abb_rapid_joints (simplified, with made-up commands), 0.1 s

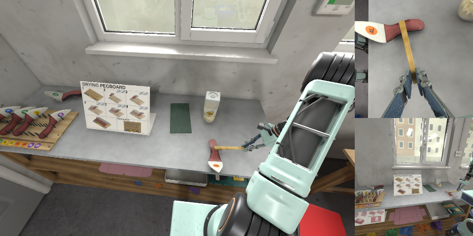R joints 30 54 -12 98 41 53 14, 440 -195 52, 5 44 -89, 99 7 9, 13. Torso joints 408. Base. Head 6 49. Camera -2 143 762, 66 7 -75, 10 -99 0
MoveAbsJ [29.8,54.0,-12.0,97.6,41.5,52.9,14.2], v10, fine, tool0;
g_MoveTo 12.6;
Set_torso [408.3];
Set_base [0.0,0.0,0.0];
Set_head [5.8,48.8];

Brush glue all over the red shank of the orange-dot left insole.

MoveAbsJ [29.5,54.1,-11.6,98.0,41.8,52.4,14.2], v80, fine, tool0;
g_MoveTo 9.1;
Set_head [5.6,48.7];
